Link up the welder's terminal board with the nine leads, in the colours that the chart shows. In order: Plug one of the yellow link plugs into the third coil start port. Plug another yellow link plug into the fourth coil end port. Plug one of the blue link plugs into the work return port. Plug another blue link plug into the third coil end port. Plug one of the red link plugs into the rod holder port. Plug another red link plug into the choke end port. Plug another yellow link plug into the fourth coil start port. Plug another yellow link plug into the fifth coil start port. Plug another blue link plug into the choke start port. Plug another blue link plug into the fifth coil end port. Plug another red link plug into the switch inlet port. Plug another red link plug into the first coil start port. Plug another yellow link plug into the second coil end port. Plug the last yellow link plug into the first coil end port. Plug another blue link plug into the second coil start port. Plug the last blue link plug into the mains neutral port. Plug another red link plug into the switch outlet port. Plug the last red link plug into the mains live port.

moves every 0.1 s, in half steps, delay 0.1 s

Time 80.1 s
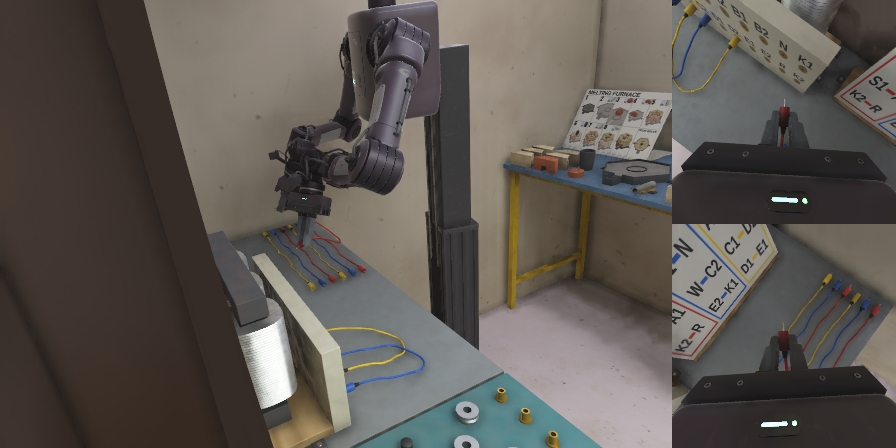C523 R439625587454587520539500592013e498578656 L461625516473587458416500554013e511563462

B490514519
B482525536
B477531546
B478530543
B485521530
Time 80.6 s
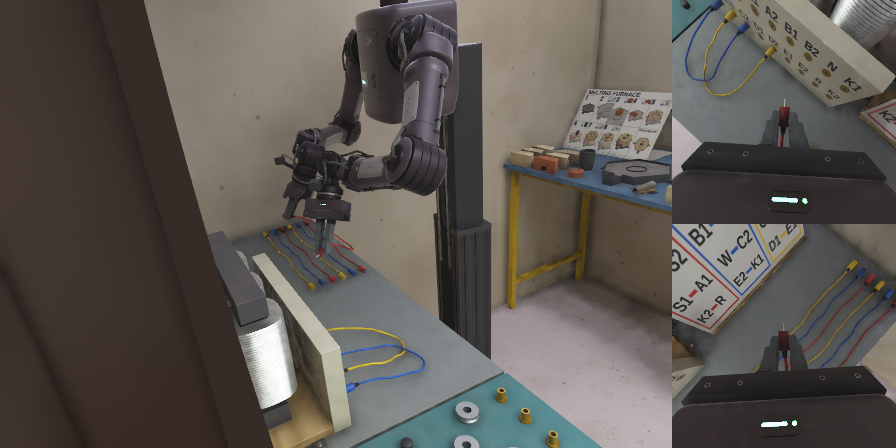C523 R448625566452587514529500596013e499578643 L478625497478587455410500544013e530562451

B494508512
hold
hold
hold
hold
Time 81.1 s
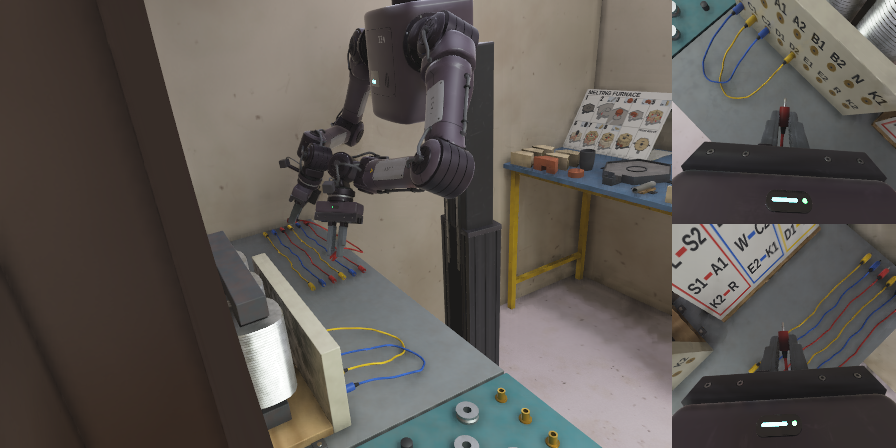C523 R449626561452587512525500597013e500578637 L482625493480586454409501541013e540563447

hold
hold
hold
hold
hold
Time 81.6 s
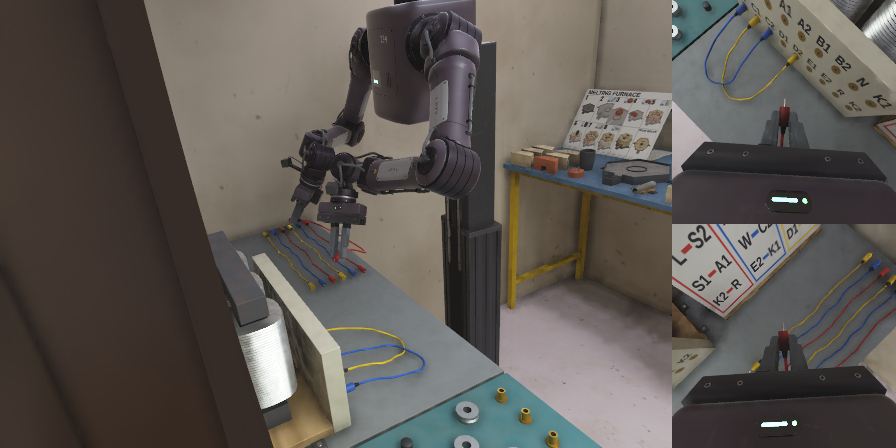C523 R451625559451586513525500597013e500578636 L484625491480587454409500541013e541563446

hold
hold
hold
hold
hold
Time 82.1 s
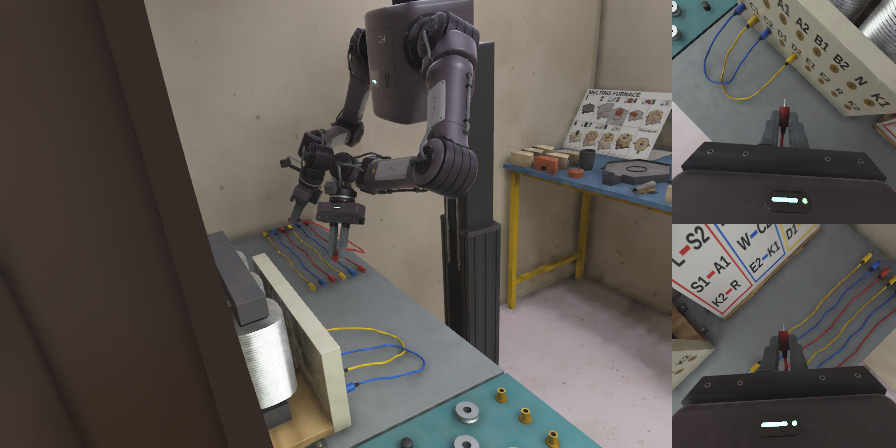C523 R451625559452587513525500597013e500578636 L483625492480587454409500541013e541563446

R502500498 L502500500
R501506484500494500500 L502502492500502500500
R503514464500486500500 L503504480500506500500
R504522440500478500500 L505508470500508500500
R506528424500472500500 L505510460500510502500
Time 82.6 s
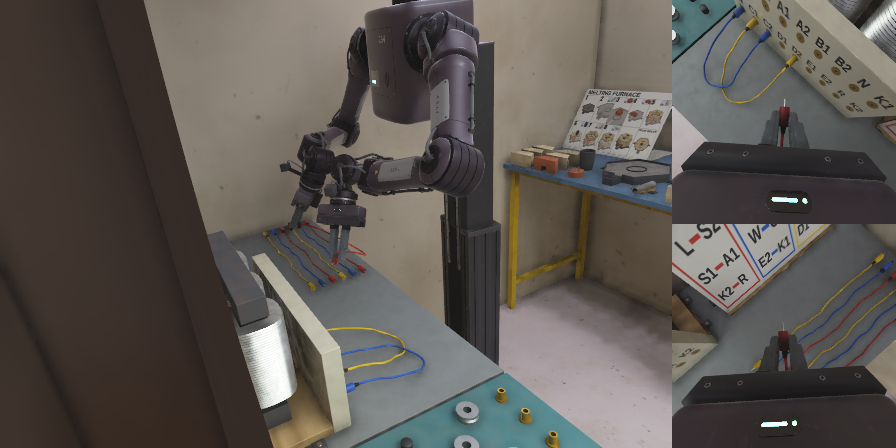C523 R451627553451587509518500598013e496578634 L483626489478587455410500544013e544562445

R505530416498470500500 L505512456500512502500
R505532414498468500500 L503512456500514500500
R505532414498468498500 L503512456500514500500
R505532416498468498500 L505512458498512502500
R507532416498468500500e454474431 L505510460498512502500
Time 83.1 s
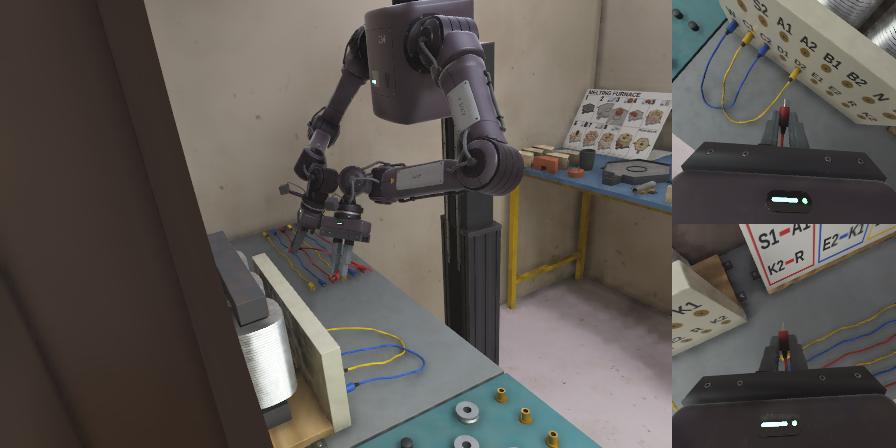C523 R452637529450587494489500599013e480573620 L484629476473587459416500554013e561565446

R507532416500468500500e460472427 L501510456498512500500
R505534416500468498500 L505512454498512500500
R503536420498470498500 L505512454500512502500
R496542442498478500500 L505510462500510502500
R491544466498488500500 L505508470498508500500
